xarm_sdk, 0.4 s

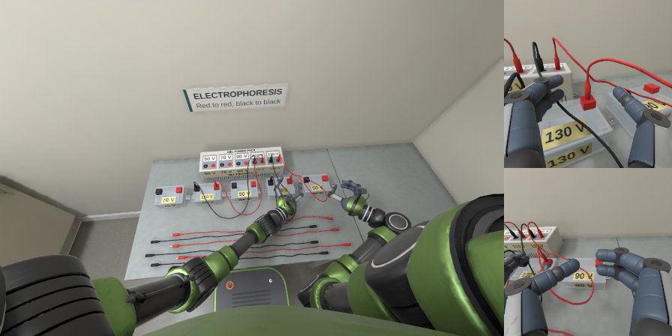R 444 -402 1012, 95 9 -29, 10 -100 0, 21, tips 0 -20 130, 12 18 130, -12 18 131. L 512 -226 923, 94 -34 3, -34 -94 -8, 72, tips 0 46 146, 12 -43 146, -12 -43 146. Base. Camera 102 -8 1707, 55 -5 -84, -9 -100 0
right.set_servo_cartesian([444.4, -401.9, 1011.5, 179.7, -72.9, 6.0])
right.set_gripper_position(141)
right.move_thumb(0.0, -19.6, 129.5)
right.move_index(11.5, 18.4, 130.5)
right.move_middle(-11.5, 18.4, 130.8)
left.set_servo_cartesian([512.5, -226.2, 922.9, -70.6, -84.9, -129.4])
left.set_gripper_position(487)
left.move_thumb(0.0, 46.2, 145.5)
left.move_index(11.5, -43.4, 145.8)
left.move_middle(-11.5, -43.0, 145.6)
base.move(0.0, 0.0, 0.0)

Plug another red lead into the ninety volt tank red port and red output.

right.set_servo_cartesian([444.7, -402.1, 1011.2, 179.7, -72.9, 5.9])
right.set_gripper_position(142)
right.move_thumb(0.0, -19.7, 129.4)
right.move_index(11.5, 19.0, 130.4)
right.move_middle(-11.5, 18.0, 130.7)
left.set_servo_cartesian([509.0, -224.4, 924.2, -68.7, -84.8, -131.3])
left.set_gripper_position(502)
left.move_thumb(0.0, 45.6, 145.6)
left.move_index(11.5, -45.2, 146.4)
left.move_middle(-11.5, -45.3, 146.2)
